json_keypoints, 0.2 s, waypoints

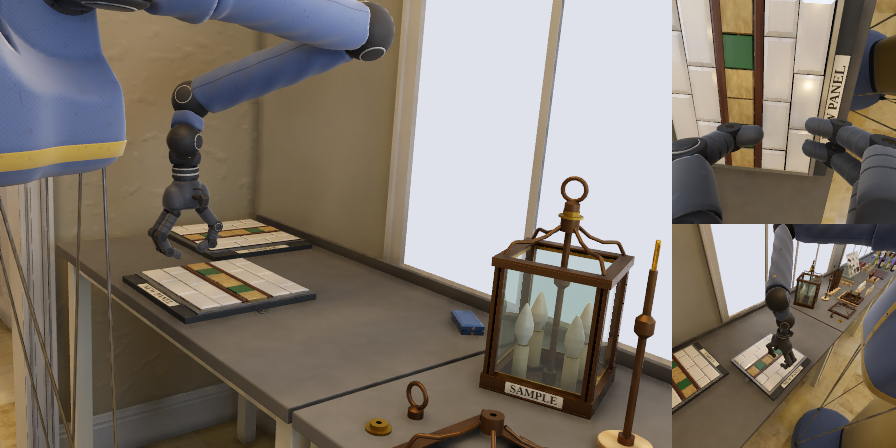R 469 -30 94, 5 -1 -100, -95 32 -5, 47, tips 0 -36 159, 15 34 160, -15 34 160. Base. Camera -726 -1179 553, 83 52 -22, 54 -84 6
{"arm": {"points": [463.1, -27.9, 214.3, 500.8, -40.2, 96.2, 437.6, -19.1, 92.7], "thumb": [0.0, -35.6, 158.7], "index": [15.2, 33.7, 160.1], "middle": [-15.2, 33.6, 160.2]}, "base": [0.0, 0.0, 0.000]}

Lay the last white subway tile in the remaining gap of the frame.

{"arm": {"points": [471.1, -74.9, 229.2, 506.5, -86.7, 110.3, 443.1, -65.6, 108.2], "thumb": [0.0, -35.1, 159.2], "index": [15.2, 34.0, 160.2], "middle": [-15.2, 33.9, 160.3]}, "base": [0.0, 0.1, 0.000]}
